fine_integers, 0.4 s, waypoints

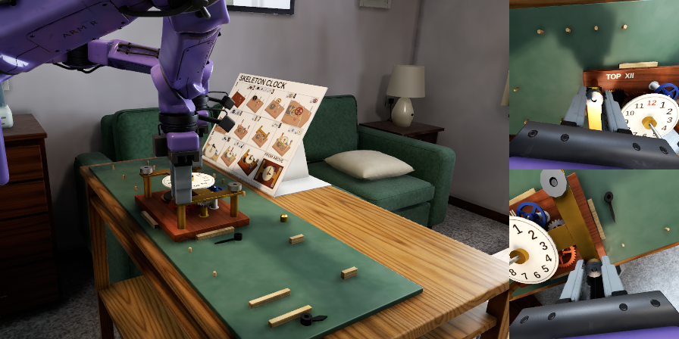R 404 -113 893, 1 0 -100, -19 -98 0, 27. L 518 77 894, 0 0 -100, -23 -97 0, 27. Base. Camera 109 -820 1179, 52 80 -30, 84 -54 3
40388,-11327,89300,31264,-2947,134,2657,51821,7747,89383,-31184,3657,-25,2682,0,0,0

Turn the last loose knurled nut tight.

40184,-11320,89306,30445,-7730,112,0,51739,7722,89399,-26139,17407,-25,0,-7,0,-2
